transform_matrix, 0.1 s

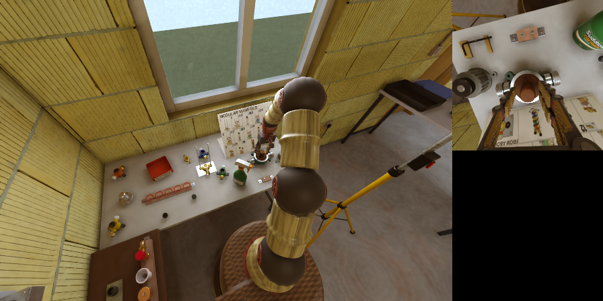R 555 -296 95, 0 -1 -100, 19 98 -1, 52. Base. Camera 48 159 945, 57 -23 -79, -38 -93 0
matrix: -0.981 0.194 0.003 0.555 0.194 0.981 -0.007 -0.296 -0.004 -0.006 -1.000 0.095; gripper: 0.052
base: 0.000 0.000 0.000

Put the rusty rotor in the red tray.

matrix: -0.981 0.194 0.004 0.555 0.194 0.981 -0.007 -0.296 -0.005 -0.006 -1.000 0.095; gripper: 0.012
